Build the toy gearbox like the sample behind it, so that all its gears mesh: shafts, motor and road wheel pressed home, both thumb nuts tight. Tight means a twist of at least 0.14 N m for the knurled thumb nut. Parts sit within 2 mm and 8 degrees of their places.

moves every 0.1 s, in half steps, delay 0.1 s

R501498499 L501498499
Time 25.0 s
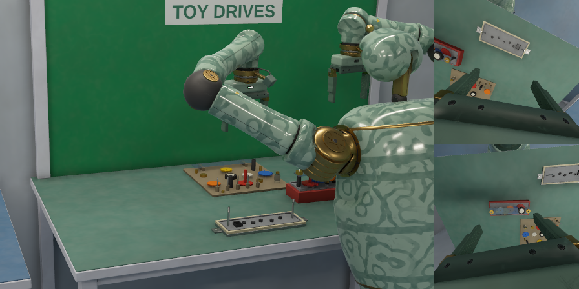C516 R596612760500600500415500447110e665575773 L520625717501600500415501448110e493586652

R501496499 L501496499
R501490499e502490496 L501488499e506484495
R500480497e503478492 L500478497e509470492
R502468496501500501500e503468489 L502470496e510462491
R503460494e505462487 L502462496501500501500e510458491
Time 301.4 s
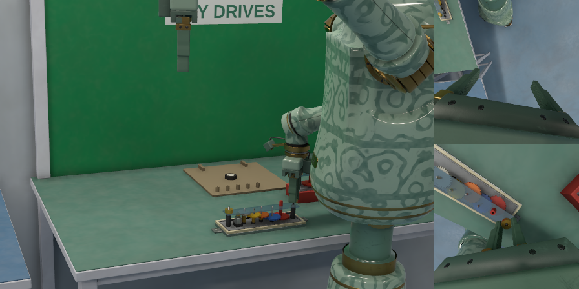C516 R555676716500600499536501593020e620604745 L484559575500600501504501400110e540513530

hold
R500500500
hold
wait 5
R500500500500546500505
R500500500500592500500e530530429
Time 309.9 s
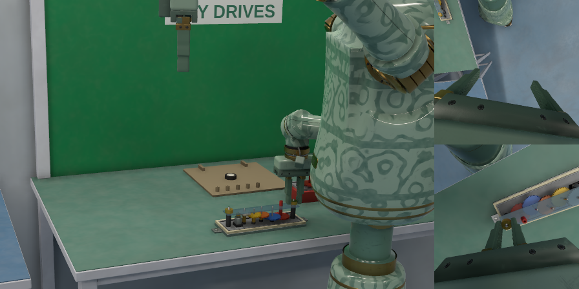C516 R555677716499600499400499499020e627618701 L484559575500600501504501400110e540513530

R500500500500610500500e481508438
R500500500500604500500e491504478
R500500500500592500500e497502500
R500498500500556500500e500500506
hold
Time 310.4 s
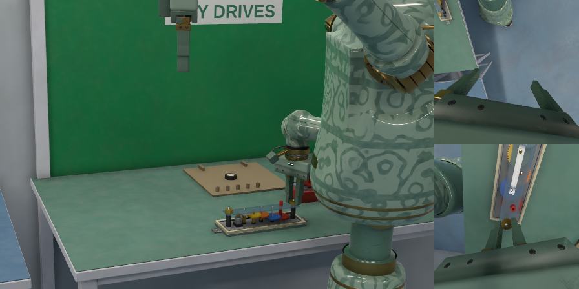C516 R555677716499600499433500574020e625619694 L484559575500600501504501400110e540513530

hold
R500500500500500500500
R500500500500500500510
R500498500500496500508
R500498500500486500500
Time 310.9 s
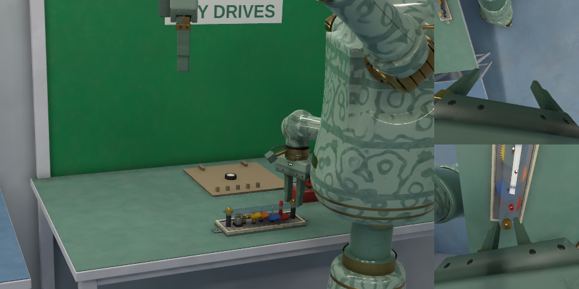C516 R555677716499600500433500574028e625619694 L484559575500600501504501400110e540513530

R500500500500452500500
R500500500500416500500e519486586
R500500500500398500500
R500500500500396500500
R500500500500396500500
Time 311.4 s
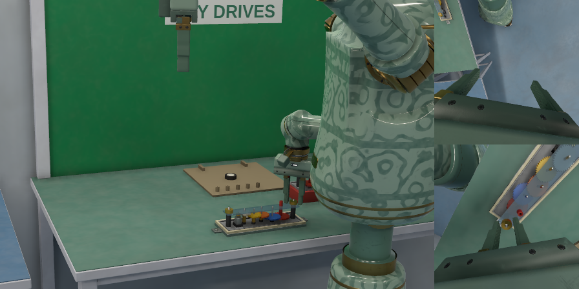C516 R555677716499600500401499510028e628615714 L484559575500600501504501400110e540513530

R501500499497396500500
R500500500497396500500e483466603
R501500501500396500500
R501498501500396500500
R500498500499396499500
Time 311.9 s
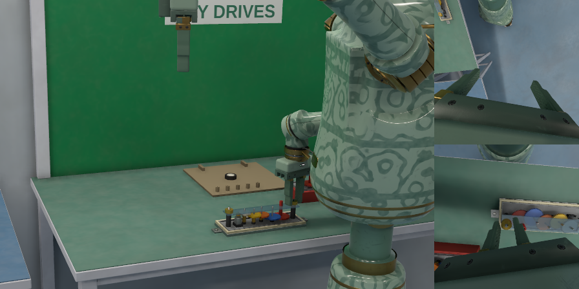C516 R555677716499600500436499423028e622607740 L484559575500600501504501400110e540513530

R500500500499396499500
R500500500499396501500
R500498500499396501500
R500498500500396500500
R500500500500396500500
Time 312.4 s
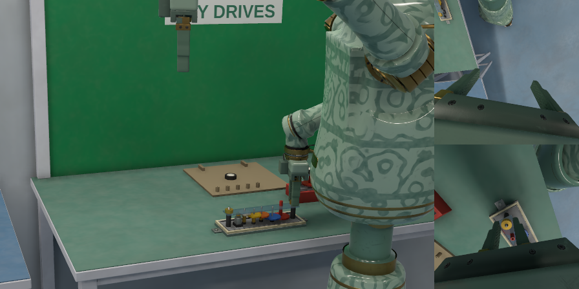C516 R555677716499600500529500404028e609597758 L484559575500600501504501400110e540513530

R500500500499396499500
R501500501499396499500e453474535
R501498501500396500500
R500498500499396501500
R500498500500396500500
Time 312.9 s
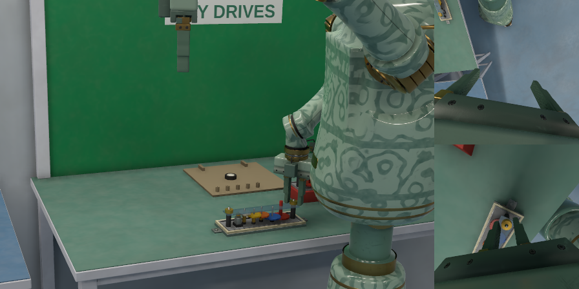C516 R555677716500600499595500470028e596590767 L484559575500600501504501400110e540513530

R500500500500394500500
R500500500499396499500
R500500500500396500500
R500498500500396500500e481490506
R500498500500396500500
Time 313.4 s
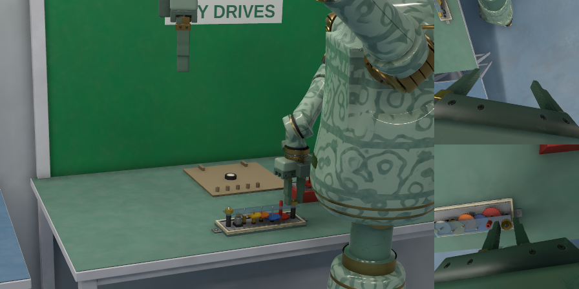C516 R555677716500600500578500563028e588586770 L484559575500600501504501400110e540513530

R500500500500396500500
R500500500500394500500
R500500500500402500488
R501500499499442499500
R503498500499492499500
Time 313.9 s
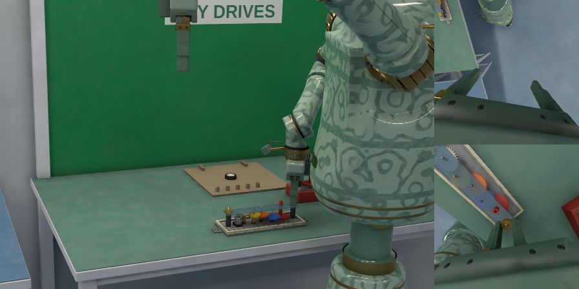C516 R555677716500600500505500600020e583584771 L484559575500600501504501400110e540513530

R501498501500548500500
R500500500500590500494
R501500499500608500500e523510495
R501500499500612500500
R500500500500612500500
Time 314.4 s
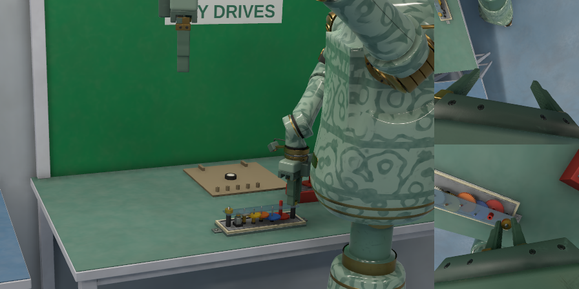C516 R555677716500600500572500569020e587586770 L484559575500600501504501400110e540513530

R501500499500610500500
R501498499500610500500e533514489
R501498499500610500500
R500500500500610500500
R500500500500610500500
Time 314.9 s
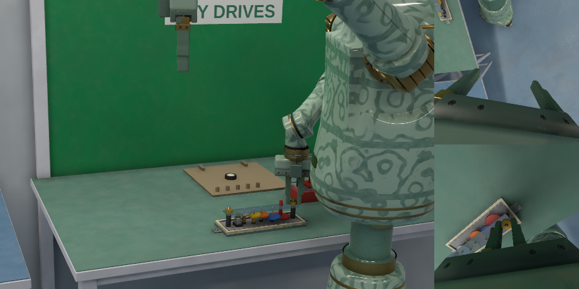C516 R555677716500600499596500473020e595590767 L484559575500600501504501400110e540513530

R501500499500612500500e548526472
R501500499500612500500
R501498499500610500500
R500500500500610500500
R500500500500610500500e555536444
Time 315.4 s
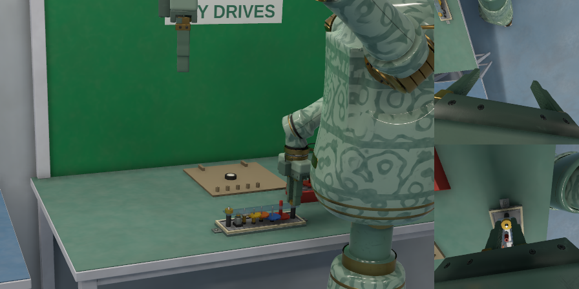C516 R555677716500600499526499403020e609597759 L484559575500600501504501400110e540513530

R500500500500610500500
R501500499500610500500
R501500499500610500500
R500498497500610500500
R499498499500610500500
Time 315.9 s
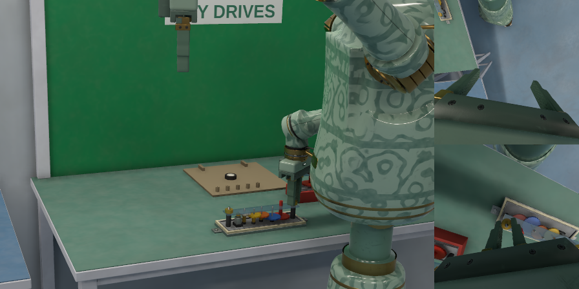C516 R555677716499600499430499429020e623607740 L484559575500600501504501400110e540513530

R499500499500610500500
R500500500500610500500
R500498500500610500500
R499498499500610500500
R499498499500610500500
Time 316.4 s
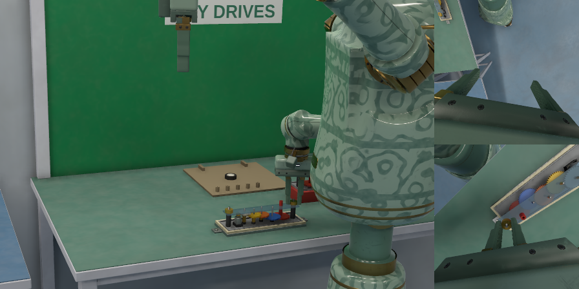C516 R555677716499600499403500524020e628616712 L484559575500600501504501400110e540513530

R500500500500604500500
R500500500500576500500
R500498500501544499500
R500498500500520500500
R500498500500506500500
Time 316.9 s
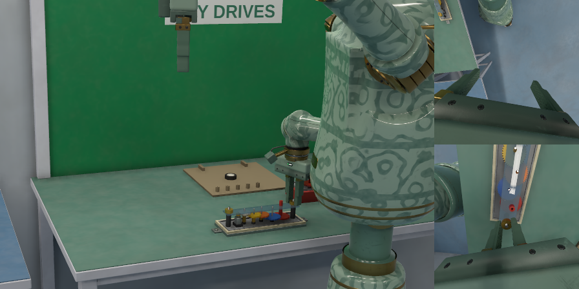C516 R555677716499600500434500575020e625619694 L484559575500600501504501400110e540513530

hold
hold
R500500500500496500510
R500500500500486500508
R500498500500450500500
R500498500500414500500
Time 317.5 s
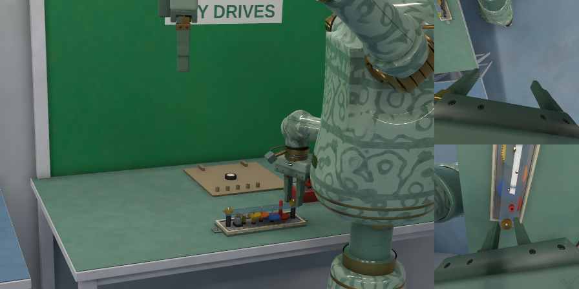C516 R555677716499600500428500569028e626619698 L484559575500600501504501400110e540513530

R500500500500398500500e517480601
R500500500499396501500
R500500500499396501500
R501500499499396499500
R500500500499396499500
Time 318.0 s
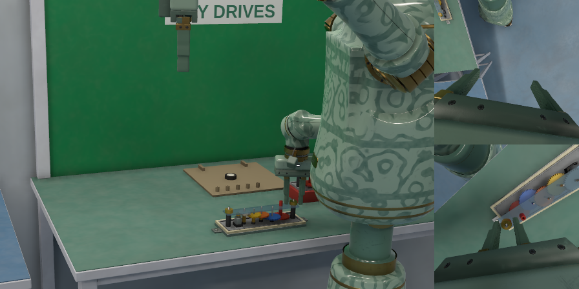C516 R555677716499600500402499481028e627613725 L484559575500600501504501400110e540513530

R501500501499396501500
R501500501499396501500
R500498500500396500500
R500498500500396500500
R500500500499396499500
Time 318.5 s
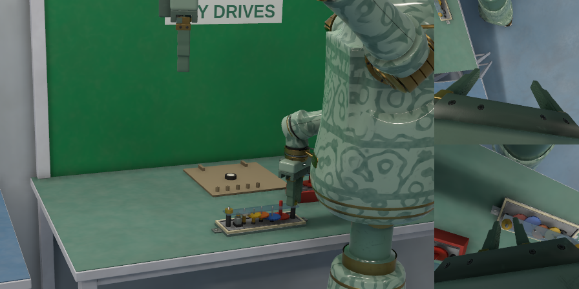C516 R555677716499600500461500408028e618604747 L484559575500600501504501400110e540513530

R500500500499396499500
R501500501500396500500
R500498500500396500500
R500498500500396500500
R500500500499396499500
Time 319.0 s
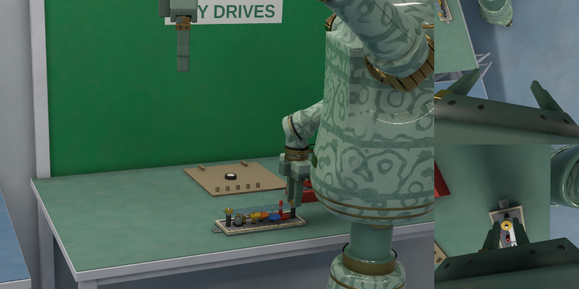C516 R555677716500600500555500416028e604595762 L484559575500600501504501400110e540513530

R500500500499396499500
R501498501499396501500e462476524
R501498501499396501500
R500500500500396500500
R500500500500396500500
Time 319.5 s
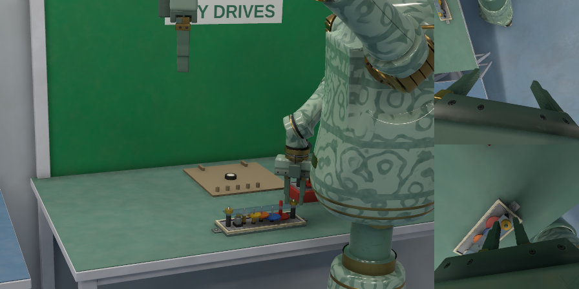C516 R555677716500600500600500499028e593589768 L484559575500600501504501400110e540513530

R500498500500396500500
R500498500500396500500
R500500500500396500500
R500500500499396499500
R500498500500396500500
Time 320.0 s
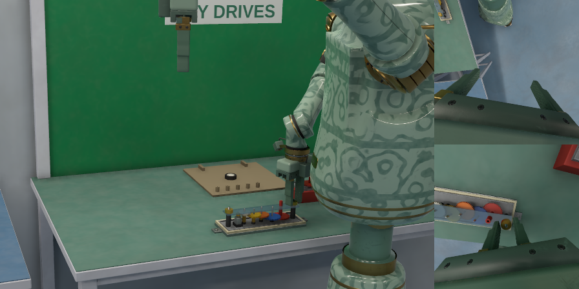C516 R555677716499600500557500582028e585585771 L484559575500600501504501400110e540513530

R500498500500402500488
R501500499500442500500
R501500501500492500500
R501500501500548500500e513506496
R503500500500590500494
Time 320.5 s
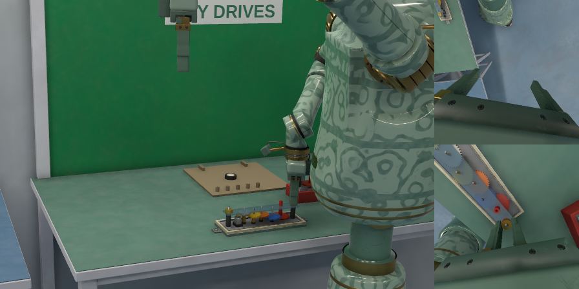C516 R555677716499600500512500599020e584585771 L484559575500600501504501400110e540513530

R501500499500608500500
R501500499500610500500
R501500499500612500500
R501500499500612500500e530512491
R501500499500610500500
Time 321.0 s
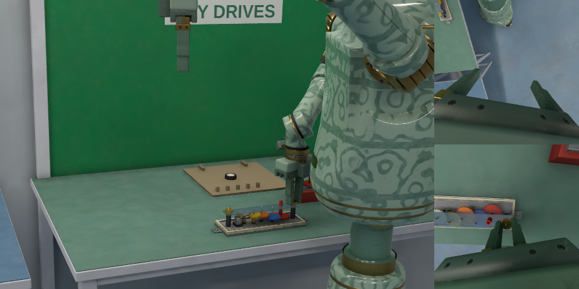C516 R555677716500600500590500543020e590588769 L484559575500600501504501400110e540513530

R500500500500610500500
R500500500500610500500e539518483
R500500500500612500500
R501500499500612500500
R501500499500610500500e551528467
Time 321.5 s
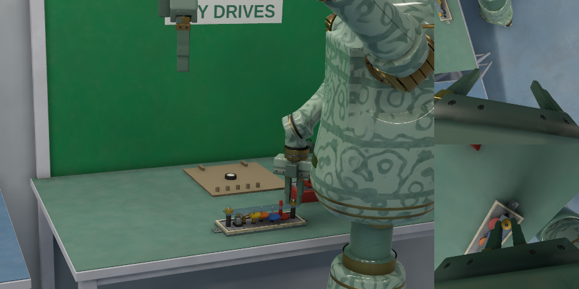C516 R555677716500600500583500444020e600593764 L484559575500600501504501400110e540513530

R501500499500610500500
R500500500500610500500
R500500500500610500500
R500500500500610500500
R501500499500610500500e553540427
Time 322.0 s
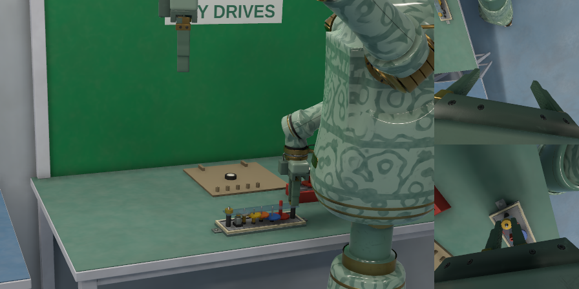C516 R555677716500600499494499400020e615601752 L484559575500600501504501400110e540513530

R500500497500610500500
R500500497500610500500
R500500500501610501500
R500500500500610500500
R499500499500610500500
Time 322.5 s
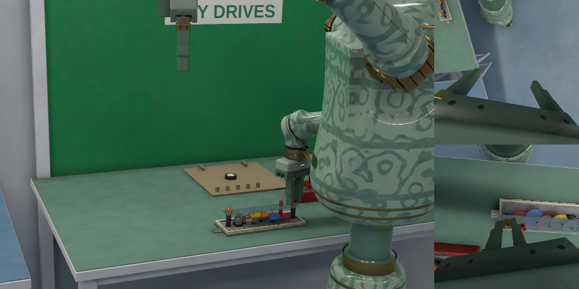C516 R555677716499600499411499454020e626611729 L484559575500600501504501400110e540513530

R499500499500610500500
R499500499500610500500
R499500499501610499500e491524392
R499500501501604499500e478522387
R500500500500576500500
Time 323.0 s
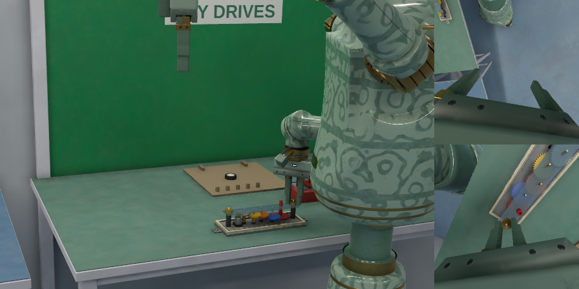C516 R555677716500600500415500553020e626618699 L484559575500600501504501400110e540513530

R499500499500544500500e490506463
R500500500500518500500
hold
hold
hold
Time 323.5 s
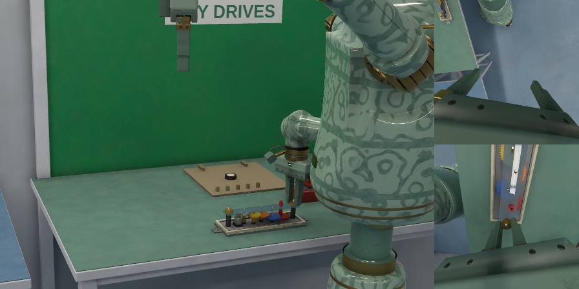C516 R555677716500600499434500575020e625619694 L484559575500600501504501400110e540513530

hold
hold
R500502500
hold
hold
R500500500
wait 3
R500500500500498500510
R500502500500488500508
R500502500500452500500e505498517
R500500500500414500500
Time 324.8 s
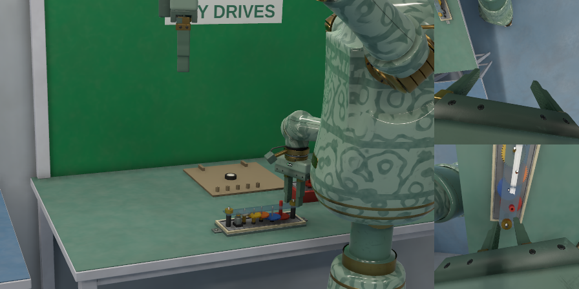C516 R555678716500600500428500569028e625619696 L484559575500600501504501400110e540513530

R500500500499398501500
R500500500499396501500
R500500500500396500500
R500498500500396500500
R500498500499396501500e490468604
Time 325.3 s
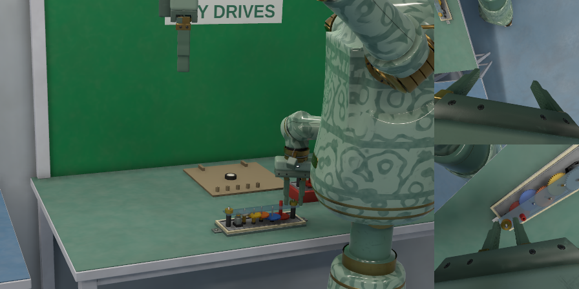C516 R555678716500600500402500482028e627614721 L484559575500600501504501400110e540513530

R501500501499396501500
R501500501499396499500
R500500500499396499500
R500500500500396500500
R500500500500396500500
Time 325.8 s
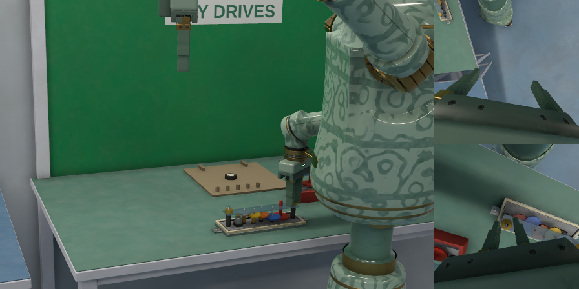C516 R555678716500600499461499408028e619605745 L484559575500600501504501400110e540513530

R500498500499396501500
R501498501497396500500
R500498500500396500500
R500500500500396500500
R500500500500396500500e452474536
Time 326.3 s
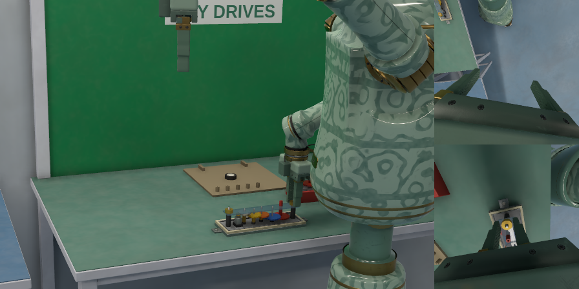C516 R555678716499600500555500416028e605595761 L484559575500600501504501400110e540513530

R501500501500396500500
R500498500500396500500
R500498500499396499500
R500500500499396499500
R500500500500396500500e471486513
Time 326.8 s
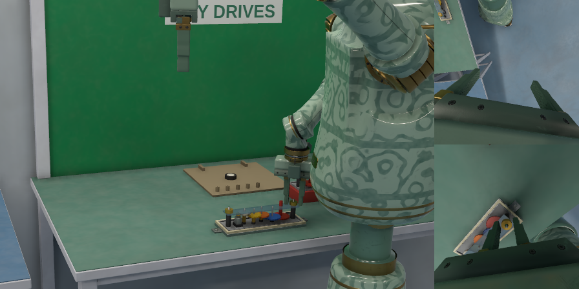C516 R555678716500600500600500499028e593589768 L484559575500600501504501400110e540513530

R500498500500396500500
R501498499500396500500
R501500501500396500500
R501500501500396500500
R500500500500396500500
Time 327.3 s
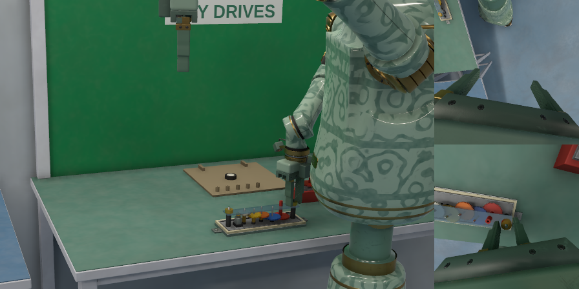C516 R555678716500600500557500582028e586586770 L484559575500600501504501400110e540513530

R500498500500402500488
R500498500499442499500
R501500501499492499500
R500500500500548500500e516504499
R500500500500590500494
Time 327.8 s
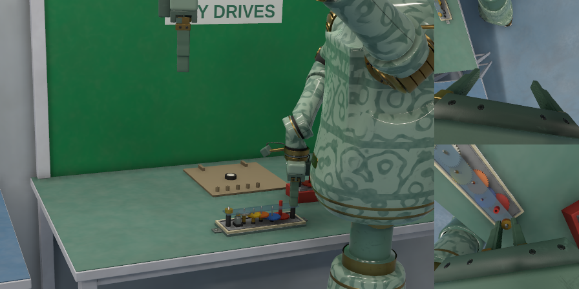C516 R555678716500600500513500599020e585585771 L484559575500600501504501400110e540513530

R500500500500608500500
R500500500500610500500
R500500500500610500500
R500500500500610500500e532514490
R501500501500610500500
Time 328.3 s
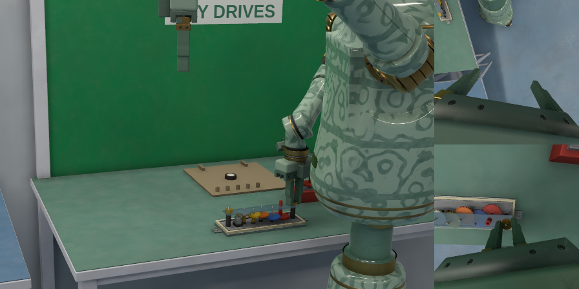C516 R555678716500600499590500543020e591588769 L484559575500600501504501400110e540513530

R501500501501610501500
R500500500501612501500
R500500500500612500500e546524474
R501500499500610500500
R501500499500610500500
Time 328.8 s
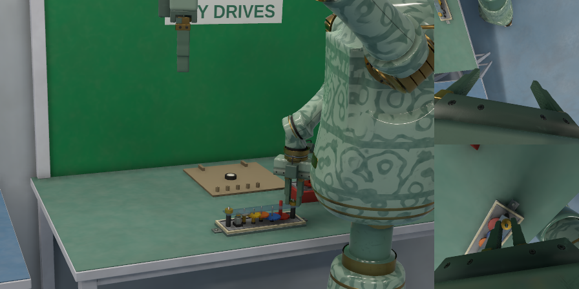C516 R555678716500600499583500444020e602594763 L484559575500600501504501400110e540513530

R501500499500610500500
R501500499500610500500e556534449
R501500499500610500500
R501500499500610500500
R501500499500610500500
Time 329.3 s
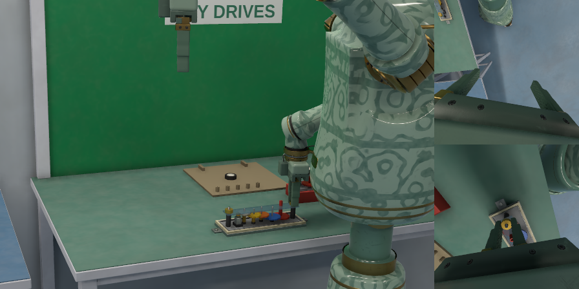C516 R555678716500600499494499400020e617603749 L484559575500600501504501400110e540513530

R501500499500608500500
R501500499500592500500
R501500499500576500500
R501498499500568500500
R500498497500566500500
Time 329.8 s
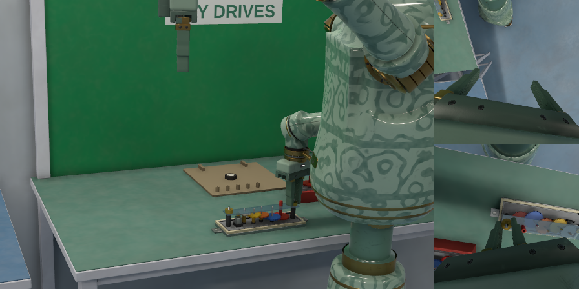C516 R555678716500600499420499440020e625610731 L484559575500600501504501400110e540513530

R500498497500566500500
R499500499500562500500
R499500499500544500500
R499498499500522500500
R500498500499508501500
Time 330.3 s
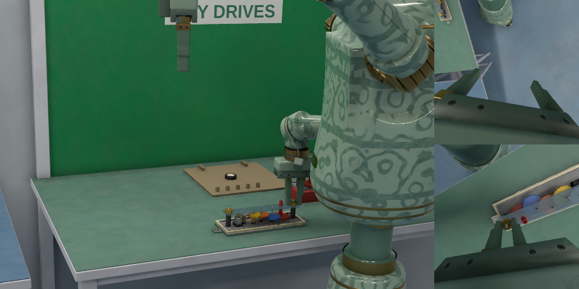C516 R555678716500600500401500486021e627614719 L484559575500600501504501400110e540513530

R500498500499504501500
hold
hold
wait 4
R500498500500500500510
hold
